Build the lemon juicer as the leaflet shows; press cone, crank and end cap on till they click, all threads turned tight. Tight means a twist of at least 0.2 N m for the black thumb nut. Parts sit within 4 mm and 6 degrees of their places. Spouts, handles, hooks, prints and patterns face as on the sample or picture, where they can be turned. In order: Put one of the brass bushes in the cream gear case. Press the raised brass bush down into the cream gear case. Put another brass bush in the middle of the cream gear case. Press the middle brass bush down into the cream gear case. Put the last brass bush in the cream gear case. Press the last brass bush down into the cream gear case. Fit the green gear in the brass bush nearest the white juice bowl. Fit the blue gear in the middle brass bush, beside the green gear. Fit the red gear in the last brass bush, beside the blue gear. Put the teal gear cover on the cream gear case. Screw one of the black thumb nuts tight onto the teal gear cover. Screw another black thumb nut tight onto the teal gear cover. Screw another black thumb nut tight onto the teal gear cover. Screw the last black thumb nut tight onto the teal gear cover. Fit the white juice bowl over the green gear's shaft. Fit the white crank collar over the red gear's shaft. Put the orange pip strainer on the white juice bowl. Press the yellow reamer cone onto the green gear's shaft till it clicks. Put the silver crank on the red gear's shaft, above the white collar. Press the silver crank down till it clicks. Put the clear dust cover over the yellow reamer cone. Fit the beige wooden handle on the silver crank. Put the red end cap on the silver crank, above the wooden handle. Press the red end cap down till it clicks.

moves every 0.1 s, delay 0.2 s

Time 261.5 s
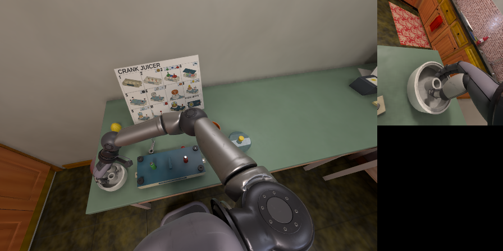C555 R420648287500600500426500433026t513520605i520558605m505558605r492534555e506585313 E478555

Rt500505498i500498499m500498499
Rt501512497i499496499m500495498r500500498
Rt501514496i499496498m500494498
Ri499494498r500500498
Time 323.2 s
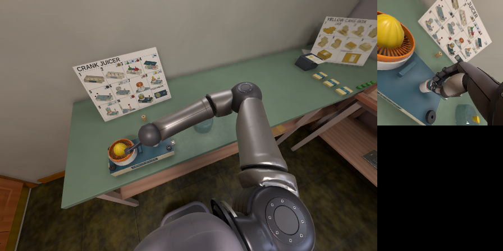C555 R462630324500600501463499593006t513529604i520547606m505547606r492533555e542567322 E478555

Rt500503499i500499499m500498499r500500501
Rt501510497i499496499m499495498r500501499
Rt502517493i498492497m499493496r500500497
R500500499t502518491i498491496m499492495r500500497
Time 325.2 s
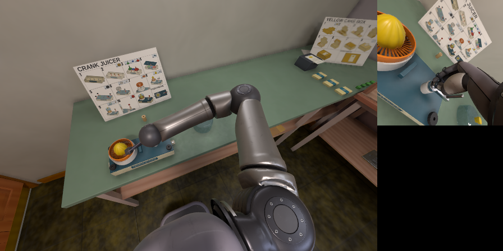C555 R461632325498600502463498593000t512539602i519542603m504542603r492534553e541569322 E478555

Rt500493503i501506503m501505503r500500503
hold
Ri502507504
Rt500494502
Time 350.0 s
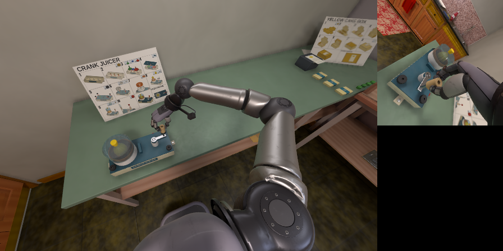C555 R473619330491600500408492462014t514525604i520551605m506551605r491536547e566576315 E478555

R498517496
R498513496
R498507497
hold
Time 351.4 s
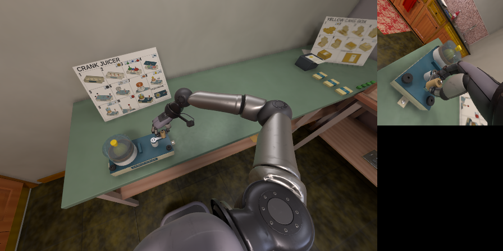C555 R473627329491600500408492462022t513521604i520555605m506555605r491536547e566578315 E478555

R479485514500503496500t499500501r501499505e476496510
R467505524500505496500t499502500r501499504
R460525529500506497500r500499503
R461536529500506497500r500500502
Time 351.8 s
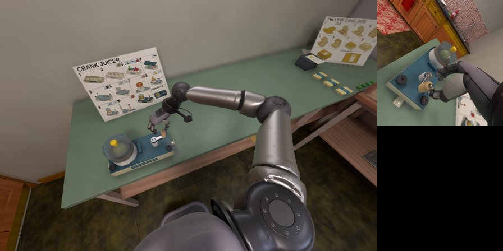C555 R467622333495600500407495465032t513516605i520561606m506561605r492534554e559576318 E478555

R468535524500505497500
R475529518500504497500
R485518510
hold
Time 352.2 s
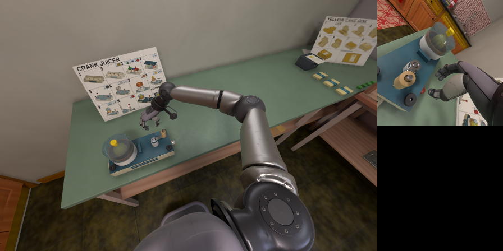C555 R457632341498600500405498470031t512518604i520561606m506561605r492534555e544580321 E478555

hold
hold
hold
hold
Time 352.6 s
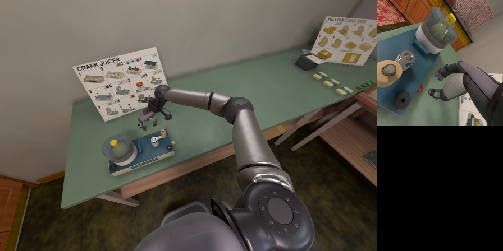C555 R454636343500600500404500471031t512518604i520561606m506561605r492534555e541581321 E478555

R499510499
R500521499
R500530499
R500532499e495519497
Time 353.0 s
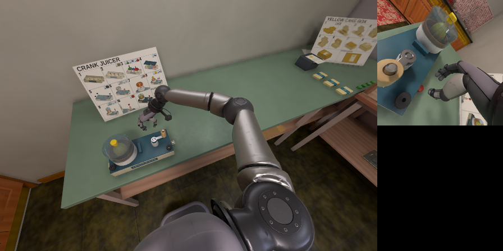C555 R454639344500600500404500471031t512518604i520561606m506561605r492534555e541582321 E478555

R500530499
R500528498
R500522499
R500517499
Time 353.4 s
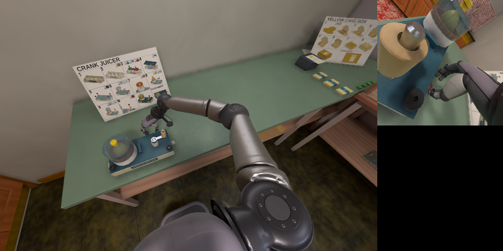C555 R454649343500600500404499471031t512518604i520561606m506561605r492534555e540588320 E478555

hold
hold
hold
hold
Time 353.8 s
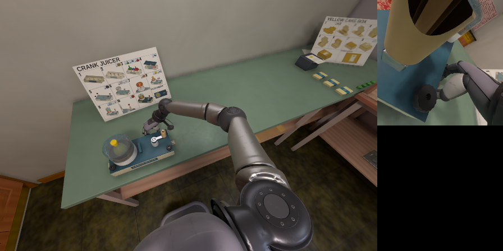C555 R454654344500600500404500471031t512518604i520561606m506561605r492534555e539590319 E478555

Rt500504500i500494500m500495500
hold
Rt500504500i500493500m500495500
Rt500504500i500493500m500495500
Rt500504500i500493500m500495500
Rt500504500i500493499m500495500
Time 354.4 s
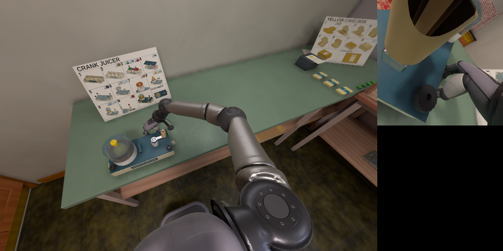C555 R454654344500600500404500471019t513522604i520553606m506555605r492534555e539590319 E478555

Rt500499500i500496499m500495500
Rt500503499i499497499m500499499
Rt501509498i499496499m500498499r500500499
Rt502515496i498495498m499496498r500500497
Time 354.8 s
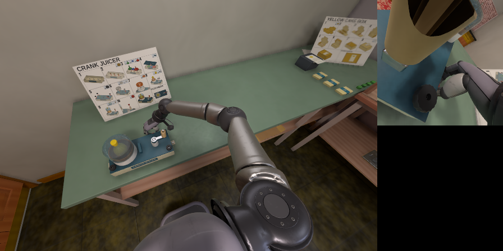C555 R454654344500600500404500471015t512522605i521549606m506551606r492534555e539590319 E478555

R499500499i498494498m499495498
Rt501513496i498493497m500493497
Ri499492498m500493497r500500498
Rr500500498
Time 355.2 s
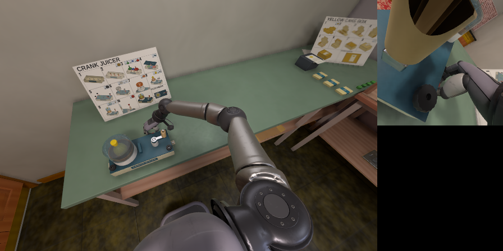C555 R454654344500600500404500471013t513525604i520549606m505552605r492534553e539590319 E478555

Rr500500498
hold
R500491499r500500498
R500476499
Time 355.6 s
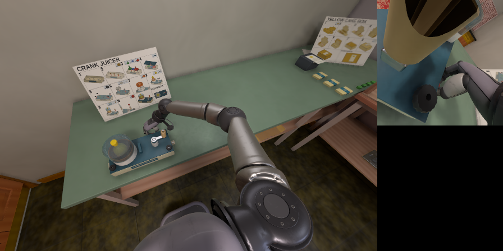C555 R454654344500600500404500471012t513525604i521548606m505551605r492534551e539590319 E478555

R502458497
R507445492500499499500r500501498e517475504
R515440486500497499500
R523441480500495499500
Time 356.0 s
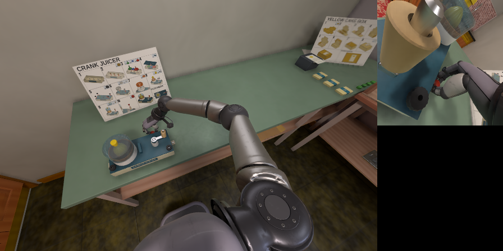C555 R455645343500600500404500471012t512525604i521548606m505551605r492534549e542584320 E478555

R528444476500495500500
R531447473500495500500r500501499
R531455473500495500500e536483491
R528467474500495500500
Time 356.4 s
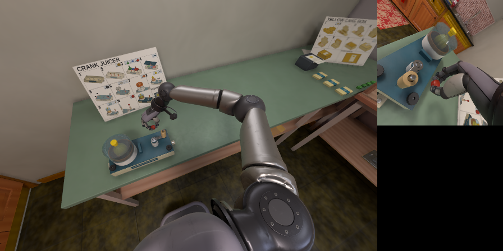C555 R462625337500600500406500467012t512525604i521548606m505551605r492535547e554575320 E478555

R522481480
R512490489
hold
hold
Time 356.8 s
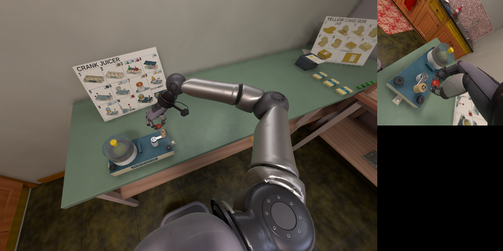C555 R472614329500600501407500462012t512525604i521548606m505551605r492536546e563572317 E478555

R499500499
hold
R500501499
R500503499499500501500
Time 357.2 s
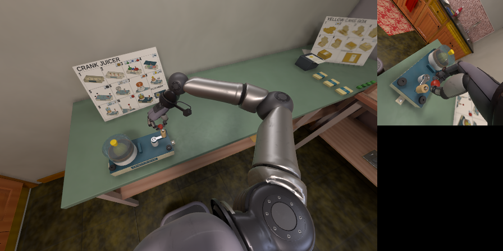C555 R472614329500600501407500462012t512525604i521548606m505551605r492536546e563572317 E478555

R500505500
R501505500499500502500
R501505500499500502500
R502505500499500502500
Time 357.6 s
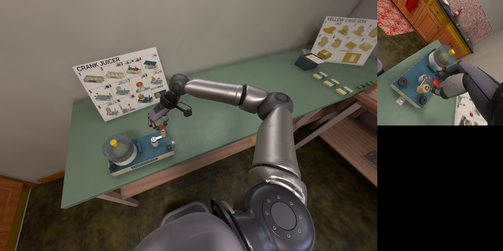C555 R473615329499600499407499462012t512525604i521548606m505551605r492536546e564572317 E478555

R501506500499500502500
R501506500499500502500
R501506500500500502500
R501505500500500502500
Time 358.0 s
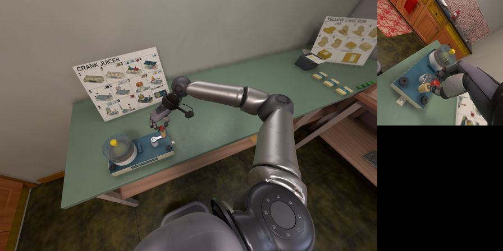C555 R473618329496600498408496462012t512525604i521548606m505551605r492536546e565574316 E478555

R501505500
R500506499
R499506499
R499506499
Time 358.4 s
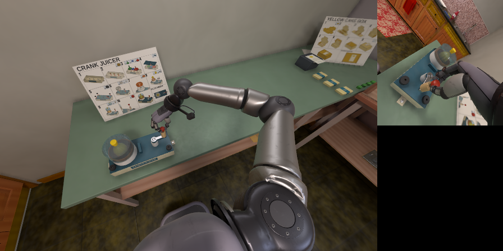C555 R474620330494600498408494462012t512525604i521548606m505551605r492536546e566575316 E478555

R499504499
hold
hold
hold
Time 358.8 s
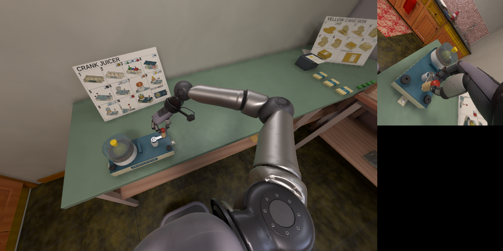C555 R474621330494600498408494462012t512525604i521548606m505551605r492536546e565576316 E478555

Rt500506499i499496499m500497499
Rt501500500i500500501m500499500
Rt500499500i500502500m500502500
Rt500498500i500503500m500503500
Rt500497500i500504499m500504500
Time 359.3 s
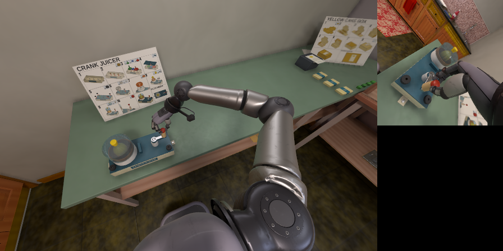C555 R474621330494600498408494462015t513523605i521549607m505552606r492536546e565576316 E478555

Rt500497500
Rt500499500i500507500r500499503
Rt500501500i499505500r500499504
Rr500499504
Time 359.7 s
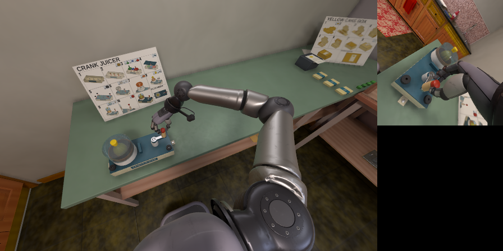C555 R474621330494600498408494462022t512521604i521554606m505556606r492536547e566576316 E478555

Rr500499505
Rr500499504
Rr500499504
hold
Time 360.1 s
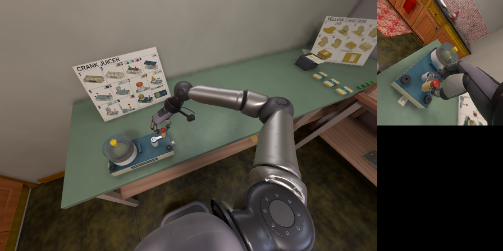C555 R474621330494600498408494462022t512522604i520557606m505556606r492534553e566576316 E478555

hold
R500497499
R500494499501500501500
R501490500
R501488500502500502500
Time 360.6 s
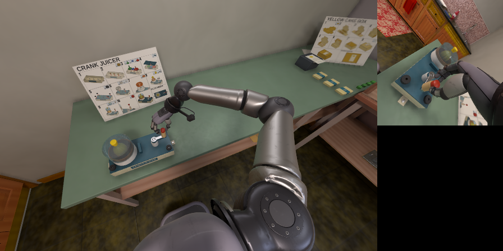C555 R474621330494600498408494462022t512522604i520557606m505556606r492533555e566575316 E478555

R501489500
hold
R500497499
hold
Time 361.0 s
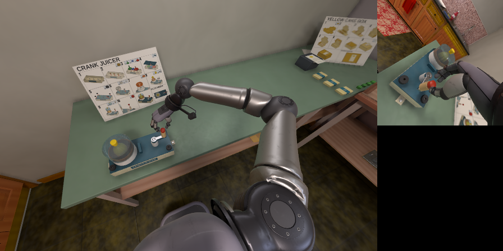C555 R474617330492600500408493462022t512522604i520557606m505556606r492533555e567574315 E478555

hold
Rt500505500i500493500m500494500
R499500499
Rt500505500i500493499m500494499
Rt500505500i500494499m500495499
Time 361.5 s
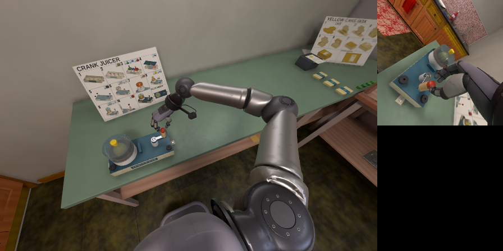C555 R474617330492600500408493462014t513525605i520552606m505552606r492533555e567574315 E478555

Rt500504500m500496500
Rt500502500i500499500m500500501
Rt500505498i500498499m500498499r500500499
Rt500502500i500500501m500499500r500501500
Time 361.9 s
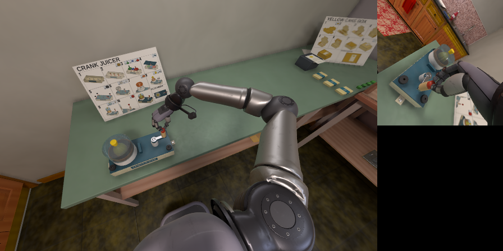C555 R474617330492600500408493462005t513530605i520547605m505548605r492534555e567574315 E478555

Rt500504499i500499500m500497499
R500500499t501507498i499497499m500496499r500500498
Rt500499500i500500499m500501500r500499500
R500501499t500497501i500501500
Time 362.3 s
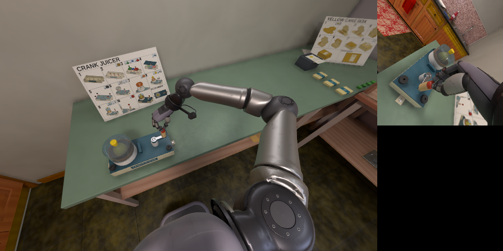C555 R474617330492600500408493462000t513535603i520545605m505545605r492534555e567574315 E478555

R499501499m500502501
R499501499
hold
R499501499
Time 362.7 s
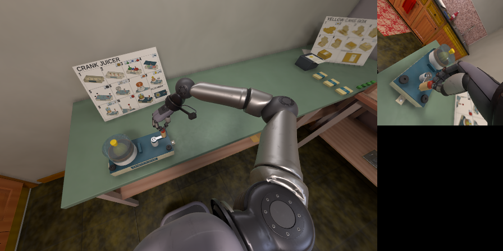C555 R474618330492600500408493462002t513532604i520546605m505547605r492533555e567574315 E478555

R500502499
R500505499
R500507499
R500509499
R500511499m500502501
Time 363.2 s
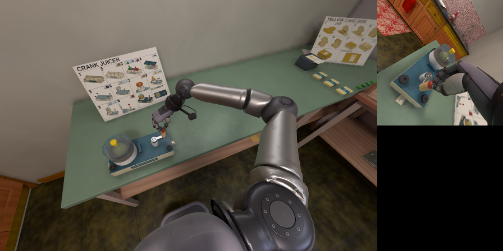C555 R474619330492600500408492462001t513532604i520546605m505545604r492533555e567575315 E478555

R500513499m500503502e499508500
R499513499t500501500
R499513499t500504499m500503502r500501500
Rt501508497i500498499m500501501r500501499
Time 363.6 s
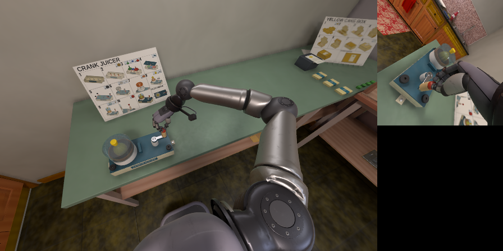C555 R474619331491600501408492462002t513531604i520546605m505543602r492533555e567576316 E478555

Rt501508498r500500498
Rr500500497
hold
R498509499
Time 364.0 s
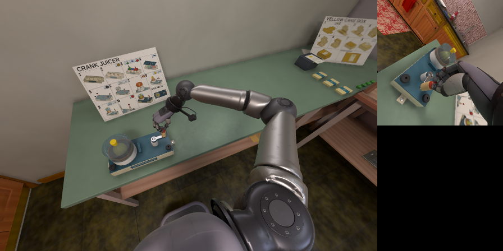C555 R474620331492600501408492462000t512531604i520546605m505542601r492534553e566576316 E478555

R498506499r500501499
R498503499
R498500499
R498499499
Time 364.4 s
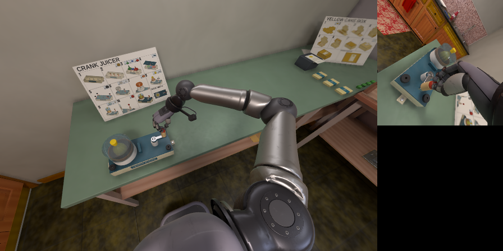C555 R474620330492600500408493462000t512532604i520546605m505543602r492535551e567575315 E478555

hold
Rr500500499
hold
hold
Rt501502499i499500500m500502501
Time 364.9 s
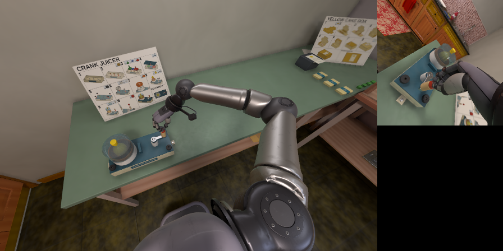C555 R474619330492600500408493462000t512535604i520546604m505544603r492535550e567575315 E478555

Rt501494500i500506501m501508502r500499502
Rt500486501i500513501m501515502r500499504
Rt500483501i500514500m501516502r500499505
Ri500510500m500516503
Rm500515503
Rm500514503
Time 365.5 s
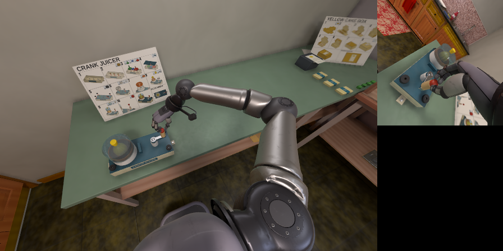C555 R474619330492600500408493462022t512521604i520558605m505553602r492534555e567575315 E478555

R498502499m500513503
Rm500502501
Rm500496500
Rm500494500
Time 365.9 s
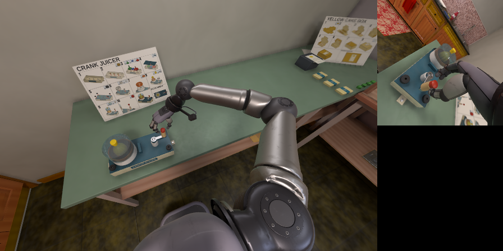C555 R474619330492600500408493462034t513517604i520561605m505567606r492534556e567575315 E478555

hold
R498501499500500498500
R496505499500500496500
R496507499500500494500
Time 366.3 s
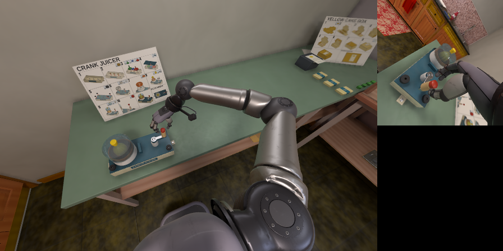C555 R474619330492600500408493462032t512517604i520561605m505562606r492534556e567575315 E478555

R496508499501500494500
R498506499501500495500
hold
hold
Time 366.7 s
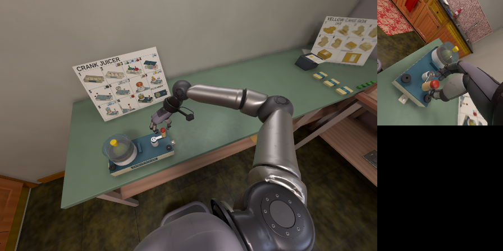C555 R474622330499600500408499462032t512517604i520561605m505561606r492534556e564575316 E478555

hold
hold
Rt500504500i500496500m500495500
Ri500495500m500494500
Rt500504500m500494500
